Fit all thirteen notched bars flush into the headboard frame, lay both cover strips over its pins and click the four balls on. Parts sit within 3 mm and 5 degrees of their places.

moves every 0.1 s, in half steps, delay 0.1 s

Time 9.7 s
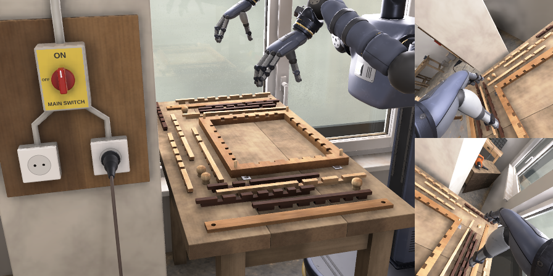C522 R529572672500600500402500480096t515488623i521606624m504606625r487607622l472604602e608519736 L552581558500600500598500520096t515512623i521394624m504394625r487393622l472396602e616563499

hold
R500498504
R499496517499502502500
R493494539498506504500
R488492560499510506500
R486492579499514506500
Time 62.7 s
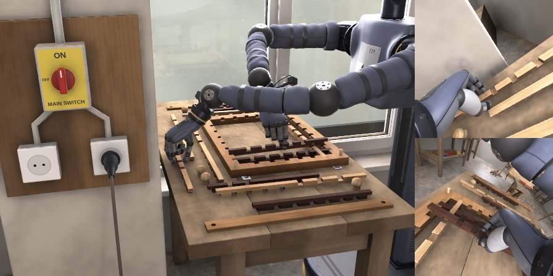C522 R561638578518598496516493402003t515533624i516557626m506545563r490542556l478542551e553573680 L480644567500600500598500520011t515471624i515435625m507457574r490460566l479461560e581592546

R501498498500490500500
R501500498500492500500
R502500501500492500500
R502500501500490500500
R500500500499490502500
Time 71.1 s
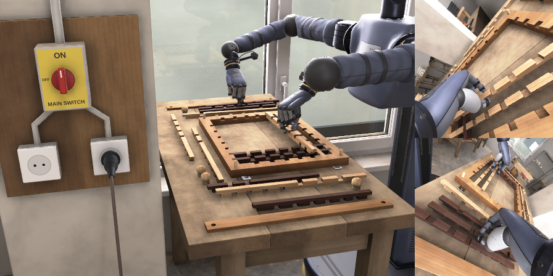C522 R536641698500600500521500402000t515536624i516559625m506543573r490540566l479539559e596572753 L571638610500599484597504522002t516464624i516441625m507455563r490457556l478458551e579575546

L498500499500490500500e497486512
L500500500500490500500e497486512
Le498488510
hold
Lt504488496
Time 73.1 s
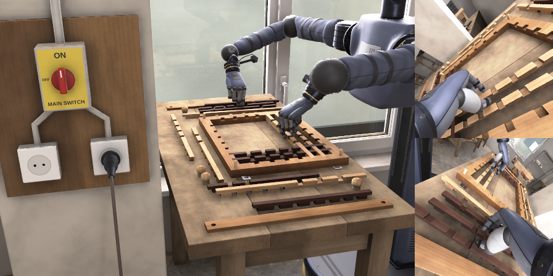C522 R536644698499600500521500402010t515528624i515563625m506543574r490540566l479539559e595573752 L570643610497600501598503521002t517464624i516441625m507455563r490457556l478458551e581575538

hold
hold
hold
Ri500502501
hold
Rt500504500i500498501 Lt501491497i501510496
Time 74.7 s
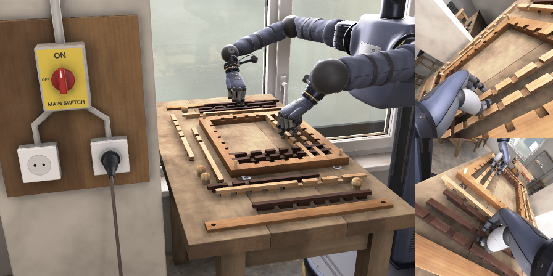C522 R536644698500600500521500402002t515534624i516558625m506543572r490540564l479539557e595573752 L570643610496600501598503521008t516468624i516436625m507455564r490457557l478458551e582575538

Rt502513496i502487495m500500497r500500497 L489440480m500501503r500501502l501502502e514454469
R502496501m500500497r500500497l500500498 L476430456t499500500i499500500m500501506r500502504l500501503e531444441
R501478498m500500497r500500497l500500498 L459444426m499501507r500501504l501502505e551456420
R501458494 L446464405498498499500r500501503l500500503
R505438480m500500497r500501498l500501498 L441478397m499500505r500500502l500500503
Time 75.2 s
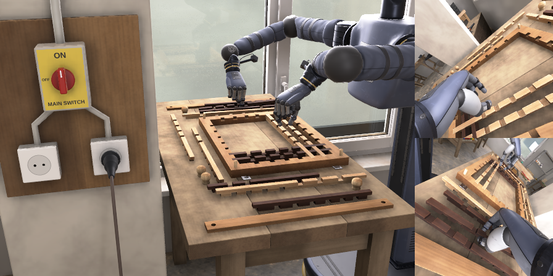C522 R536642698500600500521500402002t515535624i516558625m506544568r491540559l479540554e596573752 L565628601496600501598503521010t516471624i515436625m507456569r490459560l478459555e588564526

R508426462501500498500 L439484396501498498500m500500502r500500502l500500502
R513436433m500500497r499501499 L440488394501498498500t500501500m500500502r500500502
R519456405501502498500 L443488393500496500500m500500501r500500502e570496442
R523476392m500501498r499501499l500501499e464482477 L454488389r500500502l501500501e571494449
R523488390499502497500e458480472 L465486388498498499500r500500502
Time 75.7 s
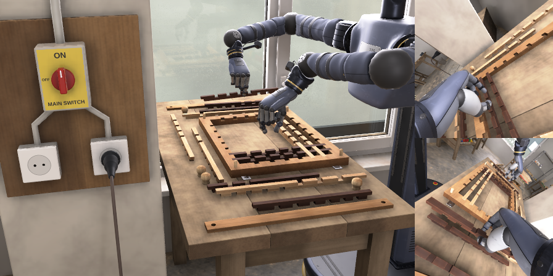C522 R539626684500600501520501402002t515535624i516558625m507544564r490541557l479541552e594570751 L548623571498600501597502523010t515471624i515436625m506457573r490459563l478460558e609562504

R523496390499502497500e450486464 L480484384498498499500
R524500388499502497500r500502499e446486458 L496484382500498500500l500501501
R522500387499502497500 L516484382500496500500r500501501
R522498387 L532484385498496499500
R523500390500502500500 L545484391
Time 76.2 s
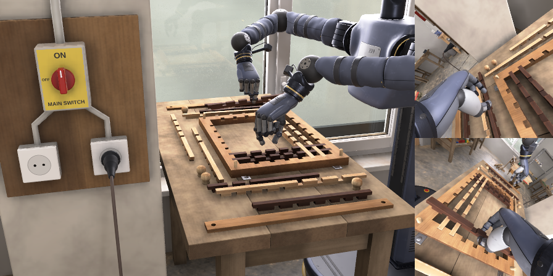C522 R545625653503600501518500402002t515535624i516558625m507545563r490543556l478542551e579565740 L545619539499600501597501525010t515472624i515436625m506457574r490459566l478461559e631564492

R523500390501504498500e443482428 L551484396499498497500
R523500390e446476421 L548484408
R522500389498502499500e450482416 L542488420500498500500
R522500389498502499500e454484407 L534492439
R523500390499502497500e460482403 L523492458498498499500
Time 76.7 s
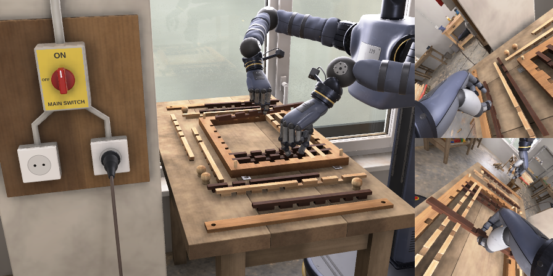C522 R552625621505600502516501401002t515535624i516558625m507545563r490543556l478542551e563561719 L558615511499600500596500527010t515472624i515436625m506457574r490460566l478461559e657569487

R521506395e467488402 L512496479
R518514401498502499500e475496405
R516528421
R512536444498502499500
R507534470
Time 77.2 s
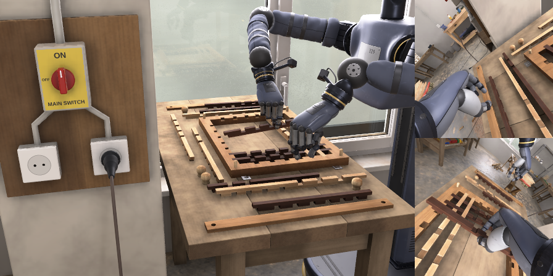C522 R558628593507600502515501401002t515535624i516558625m507545563r490543556l478542551e555559692 L561614505500600500596500528010t515472624i515436625m506457574r490460566l478461559e662570487

R502528490
R498516499 L500500500
R500506500
R500500500 L500500500
hold
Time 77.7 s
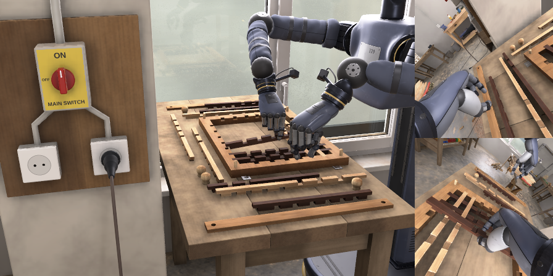C522 R558635589507600501514500401002t515535624i516558625m507545563r490543556l478542551e554562688 L561614506500600500596500528010t515472624i515436625m506457574r490460566l478461559e661570487

hold
hold
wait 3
R497508501497504497500
R497516503495506491500
R497516503496504489500
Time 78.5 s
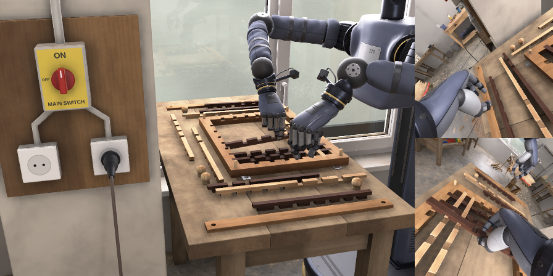C522 R558635589508600500513499401002t515535624i516558625m507545563r490543556l478542551e554563688 L561614506500600500596500528010t515472624i515436625m506457574r490460566l478461559e661570487

R497510501499500488500
R500506500501496492500
R501502498501492494500
R501500498502490496500
R500500500500490500500
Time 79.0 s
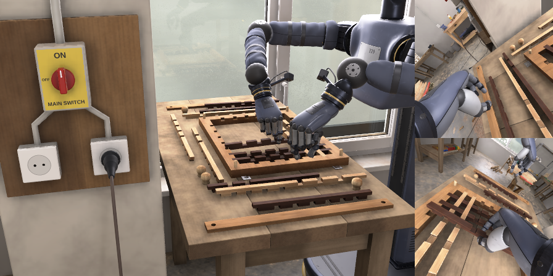C522 R558638589517599499514497401002t515535624i516558625m507545563r490543556l478542551e553570689 L561614506500600500596500528010t515472624i515436625m506457574r490460566l478461559e661570487

R500500500500490500500
R500500500500490500500e500502496
R500500500500490500500
R500500500500492500500
R501502498500490500500
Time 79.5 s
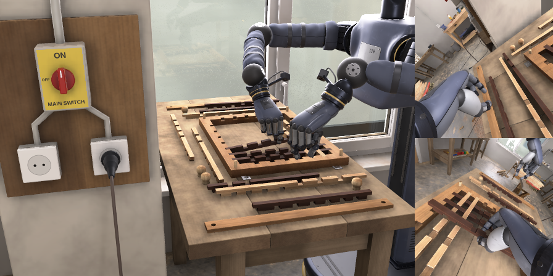C522 R558638589517599501524497403002t516535624i516558625m507545563r490543556l478542551e553572687 L561614506500600500596500528010t515472624i515436625m506457574r490460566l478461559e661570487

R501500498500490500500
hold
R502500501
hold
hold
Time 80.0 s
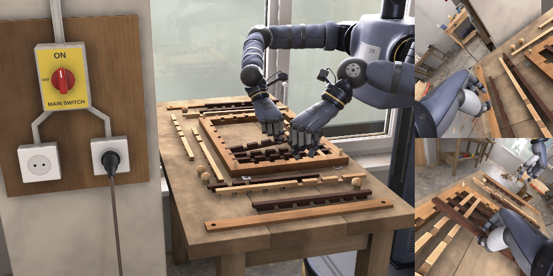C522 R558638589517599502529497404002t516534624i516558625m507545563r490543556l478542551e553574686 L561614506500600500596500528010t515472624i515436625m506457574r490460566l478461559e661570487

hold
R497506501498508505500
R497514501498514510500
R499512502498512510500
R502510501498508510500
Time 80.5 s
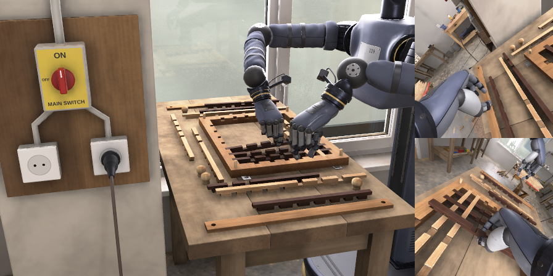C522 R558640589512599500523497403002t516534624i516558625m507545563r490543556l478542551e553572688 L561614506500600500596500528010t515472624i515436625m506457574r490460566l478461559e661570487

R502508501498504510500
R502504501499502508500
R502504501499502508500
R502504501499500508500
R502506501499500508500e501482494
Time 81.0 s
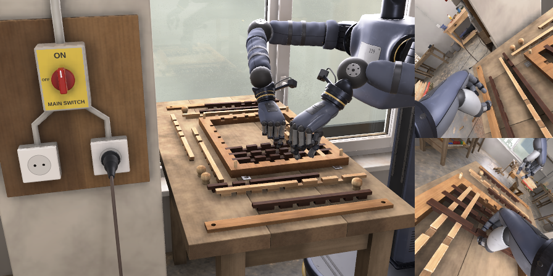C522 R558642589503600498520497402002t515535624i516558625m507545563r490543556l478542551e553569688 L561614506500600500596500528010t515472624i515436625m506457574r490460566l478461559e661570487

R502506501498500510500
R501504503
R501502503499500502500
hold
hold
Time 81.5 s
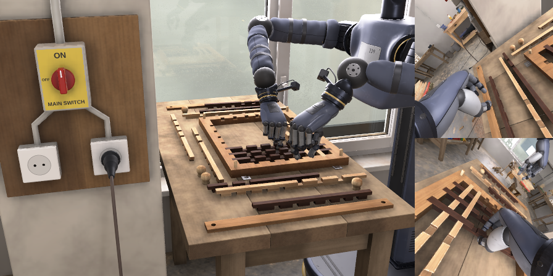C522 R558643589498600496520497402002t515535624i516559625m507545563r490543556l478542551e553566688 L561614506500600500596500528010t515472624i515436625m506457574r490460566l478461559e661570487

R500502500
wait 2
Rt500507498i501493498 L485502519503500499500
Rt500499500i500499500 L470504543504500500500
Rt500498500i500502500 L453508566504502502500
R499498502t500497500i500503500 L441510581504502502500
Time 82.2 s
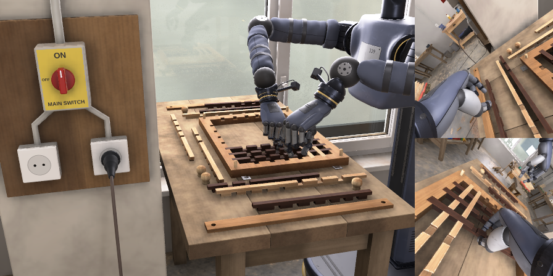C522 R558643589498600496520497402004t515534624i516560625m507545563r490543556l478542551e553566687 L556615512500600502596500528010t515472624i515436625m506457574r490460566l478461559e657569487

R500482500t500497500i499503500 L436510589505502502500e408474515
R498460504500502500500 L434510593505502502500
R492440518500514500500t500498500i499502500m500500502r500499502l500499501 L435508591505502502500
R484430535500528500500i500502500m500497504r500497503l501497503e518426539 L437510592507502503500
R476448553501542498500t500498500m500500505r500499505l501498505e526416545 L436512594507500503500
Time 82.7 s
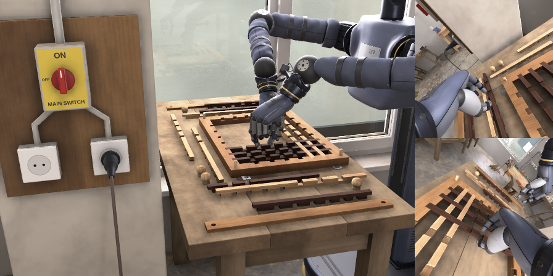C522 R556633592498600497513497401009t515530624i515563625m507545564r490542557l478541551e555560691 L538618537498600507597500526010t515472624i515436625m506457574r490460566l478461559e631564492

R470476566500554496500m500500504r500499503e530426546 L434512593505500502500
R468492571500558496500m500500503r500500502l500500502e529448548 L432510592505502502500
R468498571500558496500m500500506r500501504l500500503 L434510593505502502500
R468500571500560496500r500501504 L435512591506502501500
R468500571499560497500m500500504l500500503 L435510591507502503500
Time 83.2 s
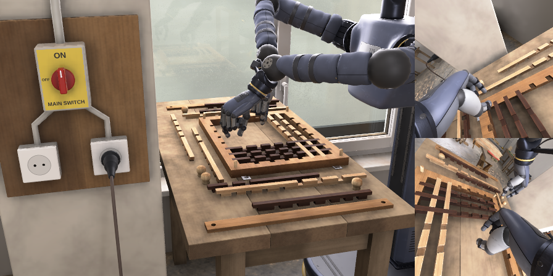C522 R548628610500600497462497407010t515529624i515565625m507543571r490541563l478539557e562544704 L520621563497599512597500525010t515472624i515436625m506457574r490460566l478461559e606563506

R468500571499558497500r500500502 L435510591507502503500e432512573
R468500571499558497500r500499501 L435510591505502502500e435508580
R472498571499560497500l501500501 L435512591505502502500e439514587
R477498571499558497500 L435510591507502503500e447516588
R479500572499558497500r500499501 L435510591507502503500
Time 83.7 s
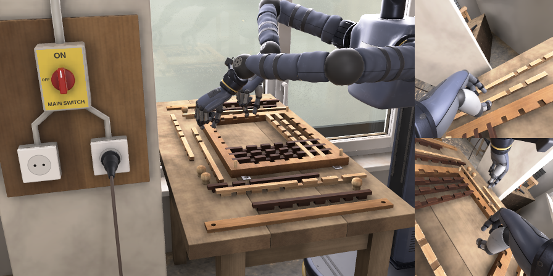C522 R540628630500600495418497443010t515529624i515565625m507543574r490541565l479539559e567550721 L501625589497598519597499523010t515472624i515436625m506457574r490460566l478461559e587566528

R480500574499558497500e519506531 L435510591505500502500
R484500574498558499500e519504526 L436516589505500502500
R486500575498558499500 L439520582505502504500
R490500577498558499500 L451532566505502504500e484548598
R492500575498558499500 L464540545e493548583
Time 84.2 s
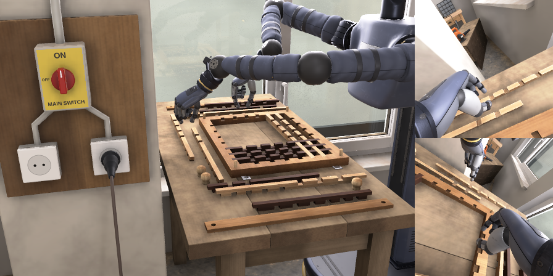C522 R535628651498600493400498495010t515529624i515565625m507543574r490540566l479539560e573553730 L484629614495597524598499521010t515472624i515436625m506457574r490460566l478461559e576574557

R495500574498558499500 L480540524
R498500573498558499500 L492532507
R501502575498558499500 L498518499
R503500576498558499500e519526526 L499506497
R504500579499558502500e520526524 L499500497
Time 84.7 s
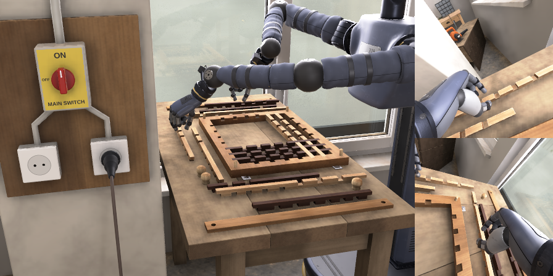C522 R533628673494600492413499549010t515529624i515565625m507543574r490540566l479539560e579556738 L480637619495597525598500521010t515472624i515436625m506457574r490460566l478461559e576582570

R506502579499558502500e520516520
R507500578497558501500e523508521
R507500578497558501500e522508519
R505502577499556502500e519510515
R505506572499554502500
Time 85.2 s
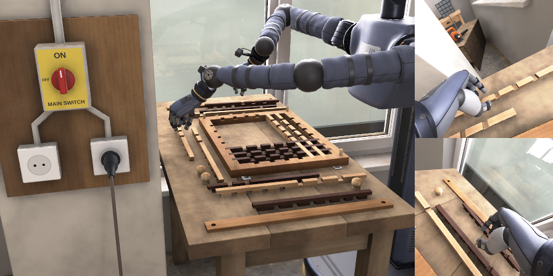C522 R535628695489599494453500588010t515529624i515565625m507543574r490540566l479539560e586561745 L480637619494597525598500521010t515472624i515436625m506457574r490460566l478461559e576582570

R503520561499546502500
R503534547500536500500
R503540528502522501500
R501534512502508501500
R501520503500502500500
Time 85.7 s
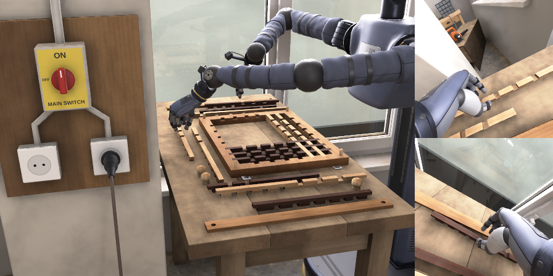C522 R535635708486599498485500599010t515529624i515565625m507543574r490540566l479539560e588565747 L480637619494597525598500521010t515472624i515436625m506457574r490460566l478461559e576582570

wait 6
R501498498
hold
hold
hold
L500510500
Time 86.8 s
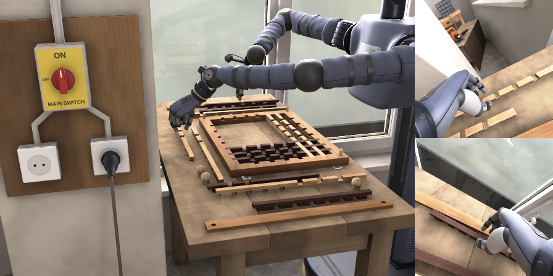C522 R536637708486599498486500599010t515529624i515565625m507543574r490540566l479539560e588566747 L480637619494597525598500521010t515472624i515436625m506457574r490460566l478461559e576582570

L500518500
L502522501
L503522499
L501520498
L498516499
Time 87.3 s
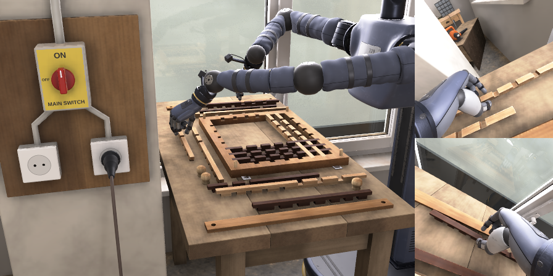C522 R536637708486599498486500599010t515529624i515565625m507543574r490540566l479539560e588566747 L480642619494597525598500521010t515472624i515436625m506457574r490460566l478461559e576585571

L499510502
L502504501
hold
hold
hold
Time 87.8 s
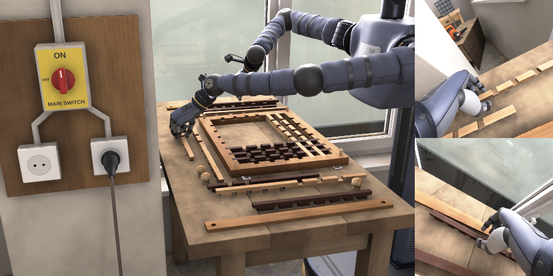C522 R536637708486599498486500599010t515529624i515565625m507543574r490540566l479539560e588566747 L480644619494597525598500521010t515472624i515436625m506457574r490460566l478461559e576586571

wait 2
Lt499497500i500504500
Lt500496500
Li501505500
Lt500497500i501505500
Lt500497500i501505500
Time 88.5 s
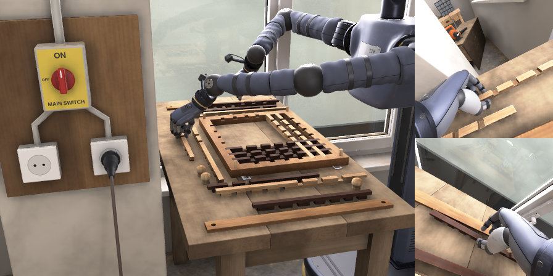C522 R536637708486599498486500599010t515529624i515565625m507543574r490540566l479539560e588566747 L480644619494597525598500521005t515468624i516440626m506457574r490460566l478461559e576586571

Li500501500
Li500504498
Lt501492498i501509497m500500498r500499498l501500498
Lt501487496i502515495m500500497r500500497
Lm500500497l501499497
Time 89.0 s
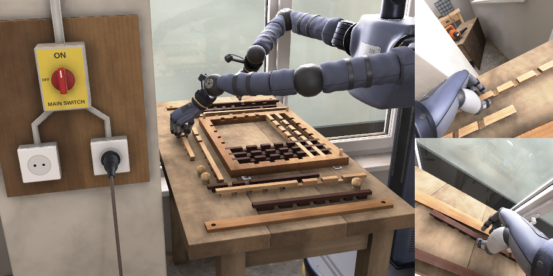C522 R536637708486599498486500599010t515529624i515565625m507543574r490540566l479539560e588566747 L480644619494597525598500521003t515467624i516442625m506457573r490460565l479461559e576586571

Lt501486495i502514495m500500497r500500497
Lm500500497r500500497l501500498
L500496500m500500497r500500497l500500498
L500480500m500500497r500500497l500500498
L503460499
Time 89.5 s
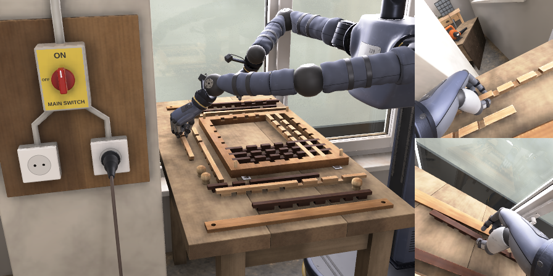C522 R536637708486599498486500599010t515529624i515565625m507543574r490540566l479539560e588566747 L480644619494597525598500521002t515467624i516443625m506456568r490460561l479460555e576586571

L516440498m500500497r500499497l500499498
L533426495e496450441
L560436490501502498500e505446417
L583454487499504497500m500499497r500499498l500499498e511458406
R501500498 L597472484e519470410
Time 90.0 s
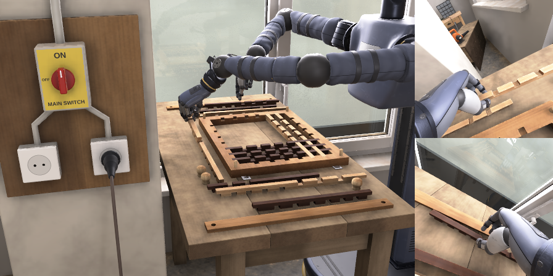C522 R535637708486599498486500599010t515529624i515565625m507543574r490540566l479539560e588565747 L490628617495597525598500520002t515467624i516443625m506456565r490459558l479459553e576576558

L606488484498502499500e522482418
L610494484498504499500r499499499e525482426
L612498485499504497500e524488436
L612502485497504497500e525492443
L610502484e527488451
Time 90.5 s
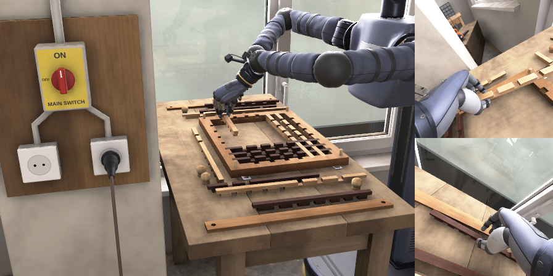C522 R535637708486599498486500599010t515529624i515565625m507543574r490540566l479539560e588565747 L519624613495597523598501518002t515467624i516443625m506455563r490458556l478458551e582570536

Re499502497 L610504484497502497500
L610500486497504497500
L607504487
L603518485498502499500
L582528489498502499500
